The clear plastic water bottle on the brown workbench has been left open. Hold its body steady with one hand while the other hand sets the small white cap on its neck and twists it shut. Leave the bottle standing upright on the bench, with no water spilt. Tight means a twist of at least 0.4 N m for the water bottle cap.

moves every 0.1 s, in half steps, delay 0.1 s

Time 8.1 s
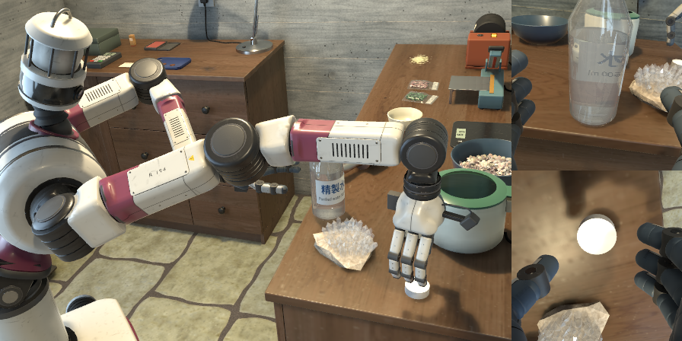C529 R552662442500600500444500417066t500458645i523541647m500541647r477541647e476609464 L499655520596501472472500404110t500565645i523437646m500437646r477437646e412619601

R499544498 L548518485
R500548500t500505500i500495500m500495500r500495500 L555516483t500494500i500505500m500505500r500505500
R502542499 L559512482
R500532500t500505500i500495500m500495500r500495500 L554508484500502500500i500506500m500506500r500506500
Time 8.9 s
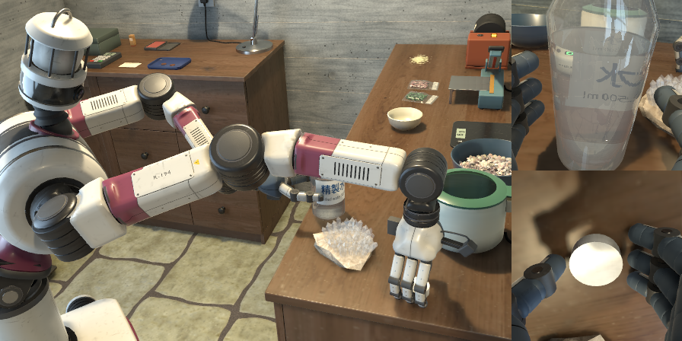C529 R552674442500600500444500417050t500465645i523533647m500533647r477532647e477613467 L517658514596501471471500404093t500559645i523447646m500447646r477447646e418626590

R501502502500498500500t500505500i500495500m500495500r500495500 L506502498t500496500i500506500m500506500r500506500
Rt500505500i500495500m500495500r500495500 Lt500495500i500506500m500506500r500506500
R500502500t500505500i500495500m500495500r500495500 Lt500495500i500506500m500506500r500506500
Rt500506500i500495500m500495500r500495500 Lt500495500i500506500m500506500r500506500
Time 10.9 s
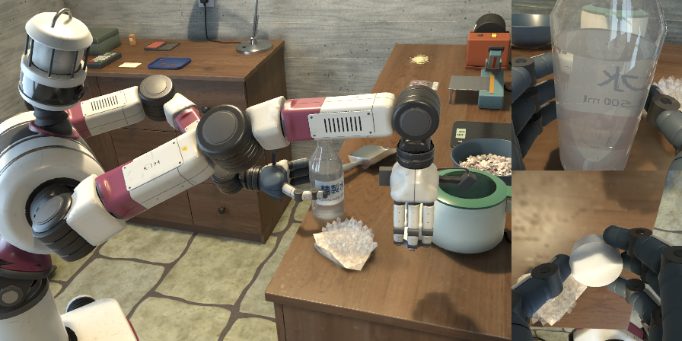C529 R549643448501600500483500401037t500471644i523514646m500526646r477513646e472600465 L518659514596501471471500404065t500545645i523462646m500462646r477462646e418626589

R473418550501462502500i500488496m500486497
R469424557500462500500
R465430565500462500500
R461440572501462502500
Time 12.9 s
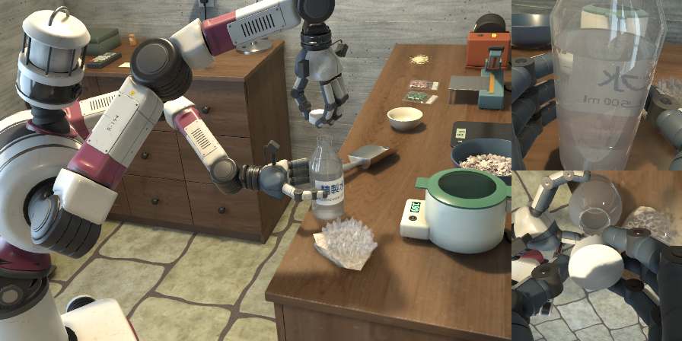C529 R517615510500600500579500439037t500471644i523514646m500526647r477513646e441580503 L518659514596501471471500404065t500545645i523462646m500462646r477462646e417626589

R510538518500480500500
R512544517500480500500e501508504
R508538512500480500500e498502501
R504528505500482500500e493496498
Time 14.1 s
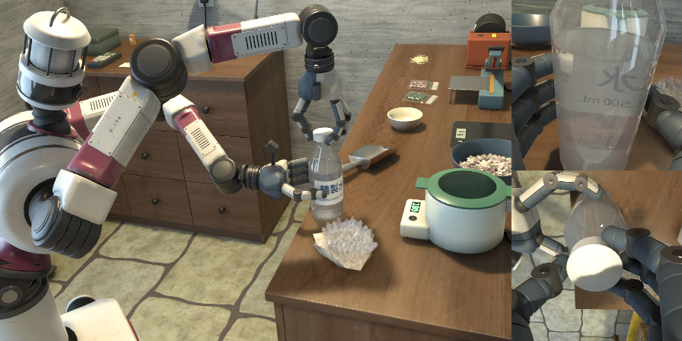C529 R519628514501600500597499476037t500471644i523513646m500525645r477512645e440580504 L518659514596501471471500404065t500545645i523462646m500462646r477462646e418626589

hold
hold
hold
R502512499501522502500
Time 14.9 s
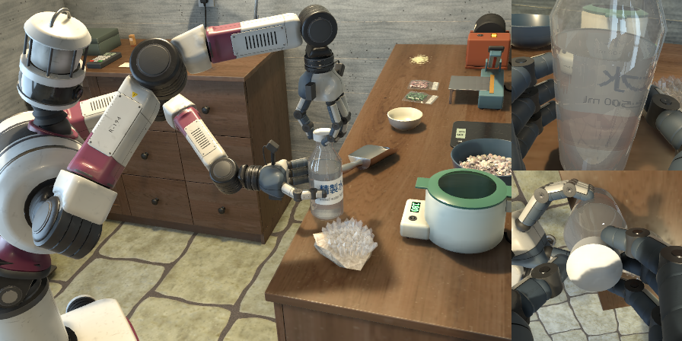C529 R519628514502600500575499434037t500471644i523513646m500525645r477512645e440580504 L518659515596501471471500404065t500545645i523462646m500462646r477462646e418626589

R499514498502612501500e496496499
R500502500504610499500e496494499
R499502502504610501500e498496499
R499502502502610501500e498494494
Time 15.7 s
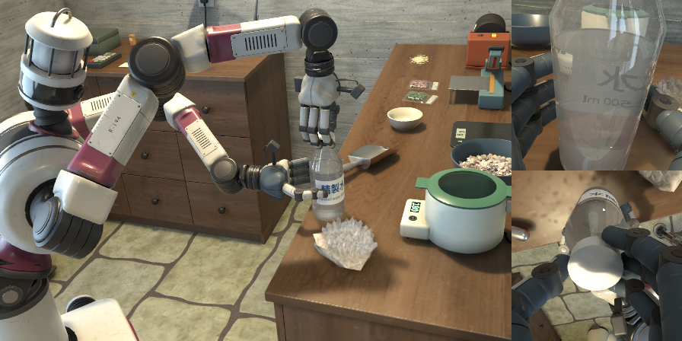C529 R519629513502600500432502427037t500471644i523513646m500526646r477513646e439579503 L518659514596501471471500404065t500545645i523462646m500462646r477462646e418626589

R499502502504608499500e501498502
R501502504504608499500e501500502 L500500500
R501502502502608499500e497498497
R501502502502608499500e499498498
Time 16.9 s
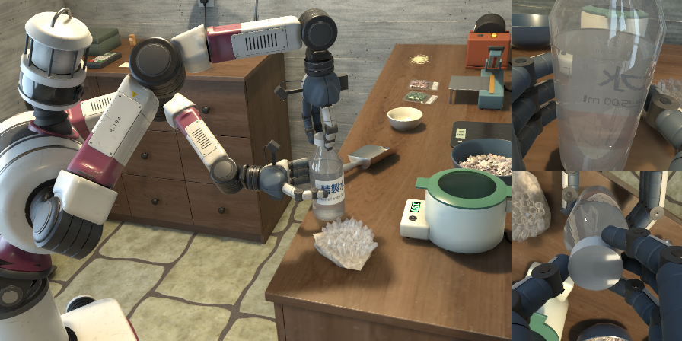C529 R519630514502600499498501600037t500471644i523513646m500526646r477513646e440579504 L518659514596501471471499404065t500545645i523462646m500462646r477462646e418626589

R501502502500598500500
R500502500500584500500e502502499
R500502500500568500500
R500502500500548500500
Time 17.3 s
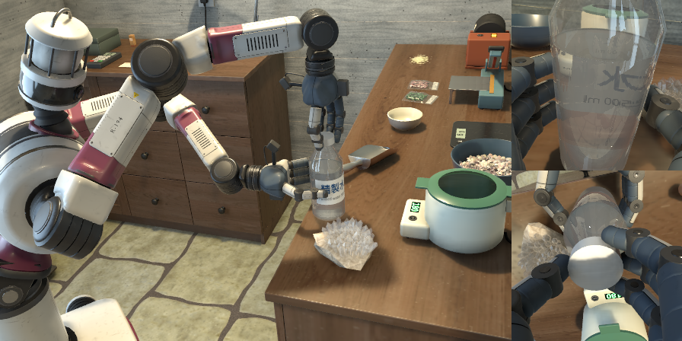C529 R519630514501600499557500582037t500471644i523513646m500526646r477513646e440580504 L518659514596501471471499404065t500545645i523462646m500462646r477462646e418626589

R501500502500532500500e499500498
R500500500500516500500
hold
hold
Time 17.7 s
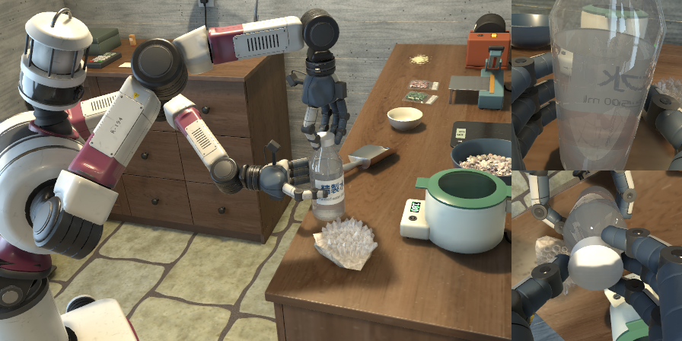C529 R519630514501600499568500573037t500471644i523513646m500526646r477513646e440580504 L518659514596501471471499404065t500545645i523462646m500462646r477462646e418626589

R499500502
hold
hold
R500502500500530500500
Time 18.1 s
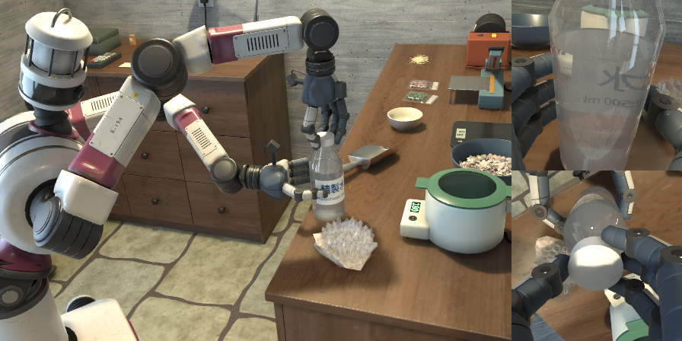C529 R519630514501600499568500573037t500471644i523513646m500526646r477513646e440580504 L518659514596501471471499404065t500545645i523462646m500462646r477462646e418626589

R500502500500562500500e501504504
R500500500500576500500e499500498
R500500500500572500500
R500500500500546500500 Lt500475496i500515497m500515498r500516498
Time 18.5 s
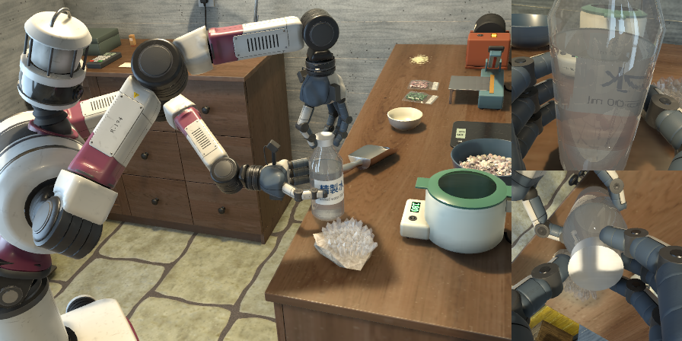C529 R519630514501600499594500535038t500471644i523511646m500526646r477515647e441580504 L518659514595501470470500405064t500543644i523461647m500461647r477461647e418626589

R500502500500520500500i500492496r500487495
Ri500494497m500485496r500484494
hold
hold
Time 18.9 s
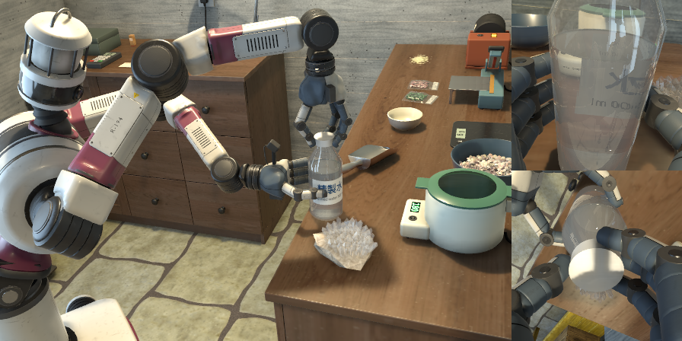C529 R519630514501600499596500528038t500471644i523509645m500526646r477516647e440581505 L518659514595502469469500405064t500543644i523461647m500462647r477462647e418626590

Rt500512497i500498499m500493499r500492498
Rt500501500i500499500m500499500r500499500
Rt500499500i500502500m500501500r500501500
Rt500498500i500503500m500503500r500502500
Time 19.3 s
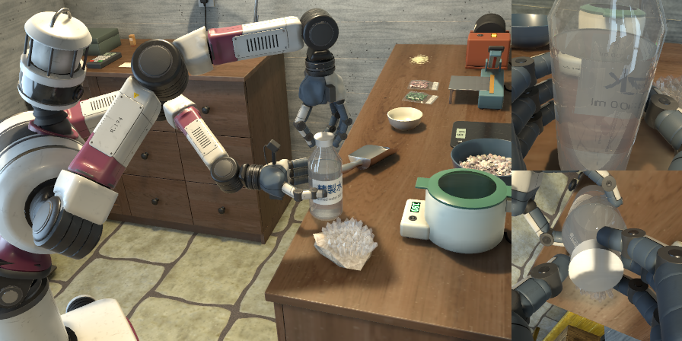C529 R519630514501600499596500528041t500469645i523509645m500528646r477518648e440581505 L518659514595502470470500405064t500543644i523462647m500462647r477462647e418626589

Rt500497500i500505500m500504500r500503500
Rt500492500i500515501m500508500r500511499
Rt500489500i500524502m500510500r500519499
Rt500493500i500526501m500506500r500520498
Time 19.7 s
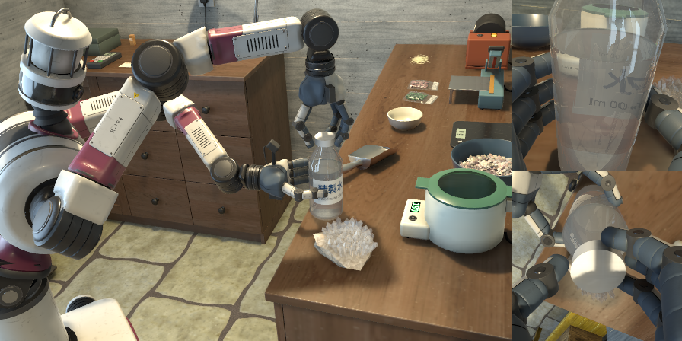C529 R519630514501600499596500527054t500463645i523521646m500535646r477528647e440581505 L518659514596502471471500404064t500544644i523462646m500462647r477462647e418626589

Rt500498500i500519500m500501500r500510499
Rt500501500i500508500m500499500r500502500
R500494500t500493500i500509500m500507500r500506500 Lt500488499i500507499m500507499r500508499
R500486500t500492500i500508501m500509500r500507501 Lt500499500i500501500m500501500r500500501
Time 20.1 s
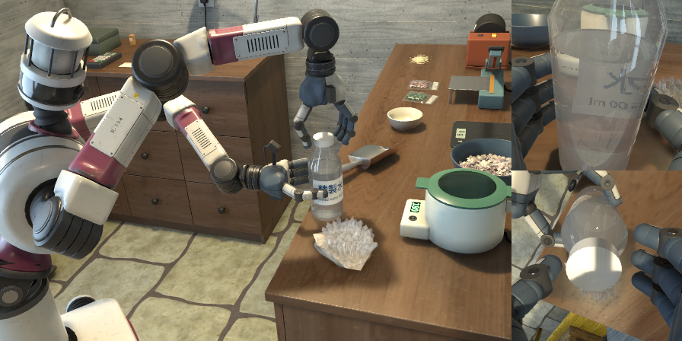C529 R519630514501600499596500527060t500460645i523539646m500538647r477539646e441581505 L518659514596501471471500404064t500544644i523462646m500462647r477462647e418626589

R500472500 Lt500501500i500499500m500498500r500498500
R498458501e508506500 Lt500502500i500497500m500497500r500497500
R500448500i500501500e514510498 Lt500502500i500496500m500496500r500497500
R499444502e515506489 Lt500506500i500491500m500491500r500491500
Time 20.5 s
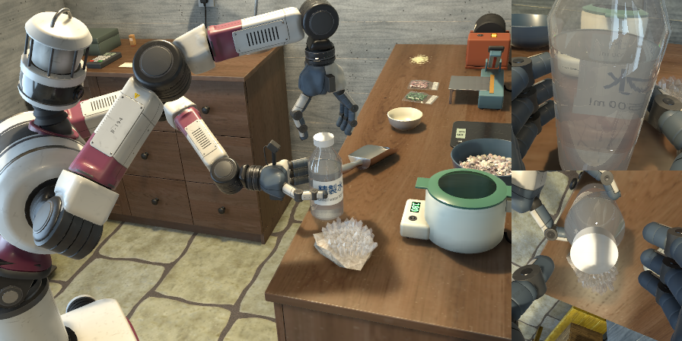C529 R519621514501600499596500527074t500453645i523545647m500545647r477545647e442582504 L518659514596501471471500404071t500548644i523459647m500459647r477459647e418626589

R500442500 L492500502t500515500i500483500m500483500r500483500
R501444502 L481498506t500522500i500480500m500480500r500479500
R502452499e524508476 L464494511t500514500r500485499
R499466498e523512487 L445494517
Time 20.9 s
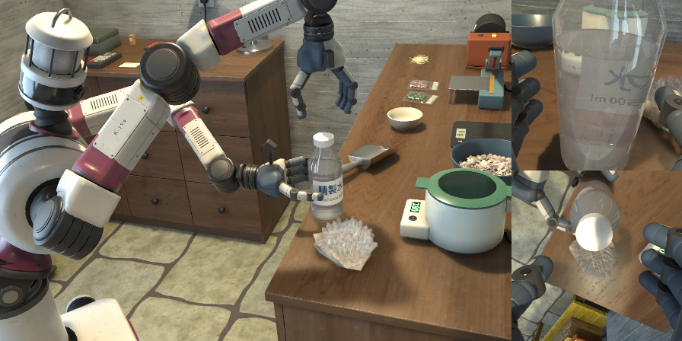C529 R519610514501600499596500527075t500453645i523545647m500545646r477545647e447582499 L514658516596501471471500404109t500566645i523439647m500439647r477439647e417624592

R498482501e515512495 L434492522t500501500
L430494523t500499500
L441492520
L454492514
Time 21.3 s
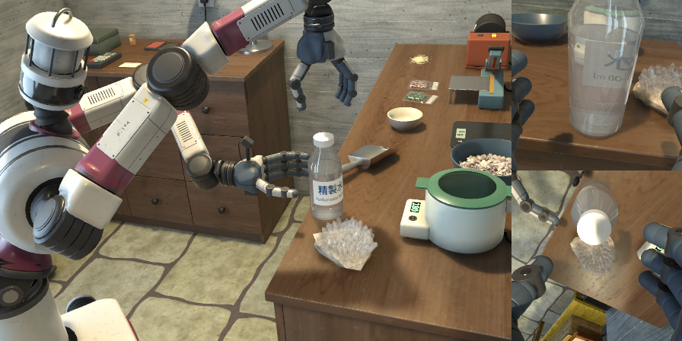C529 R519607514500600499596500527075t500453645i523545647m500545646r477545647e449584498 L500656520596501471471500404111t500565645i523437647m500437647r477437646e412620601

L473496508
hold
L498500501
hold
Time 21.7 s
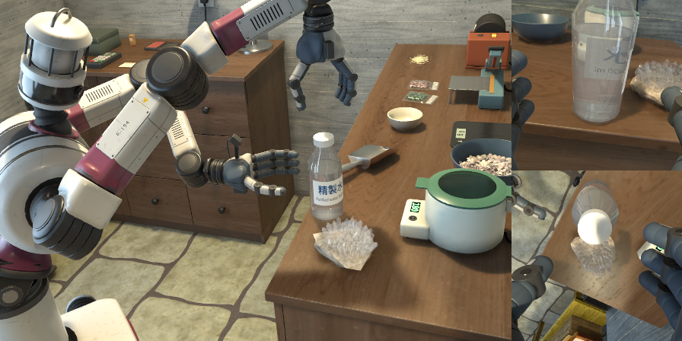C529 R519607514500600499596500527075t500453645i523545647m500545646r477545647e449584498 L497656521596501471471500404110t500565645i523437647m500437647r477437646e411619603

hold
hold
hold
hold
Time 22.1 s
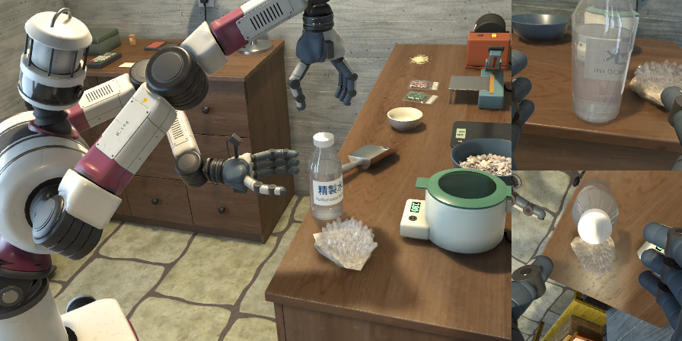C529 R519607514501600499596500527075t500453645i523545647m500545646r477545647e449584498 L497656521596501471471500404110t500565645i523437647m500437647r477437646e411619603

L500500500
hold
hold
hold
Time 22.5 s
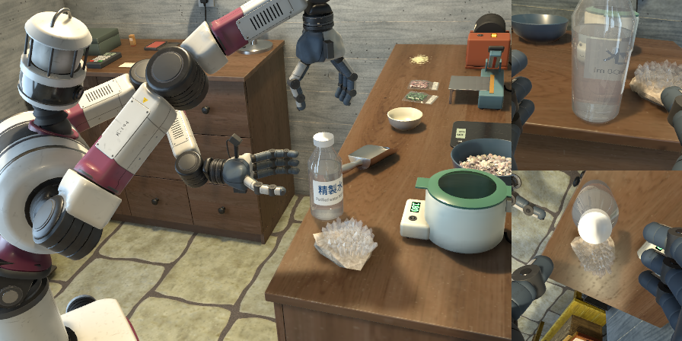C529 R519607514501600499596500527075t500453645i523545647m500545646r477545647e449584498 L497656521596501471471500404110t500565645i523437647m500437647r477437646e411619603

hold
hold
hold
hold
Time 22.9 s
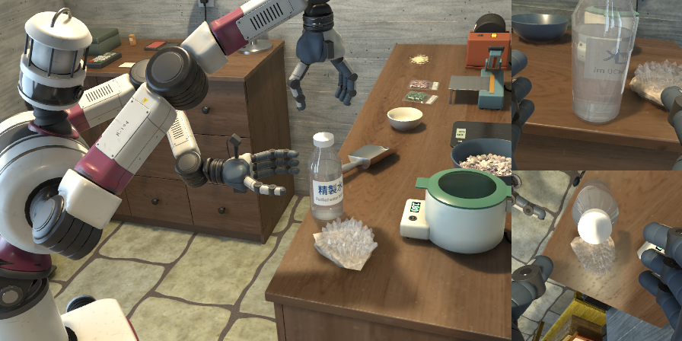C529 R519607514501600499596500527075t500453645i523545647m500545646r477545647e449584498 L497656521596501471471500404110t500565645i523437647m500437647r477437646e411619603

done
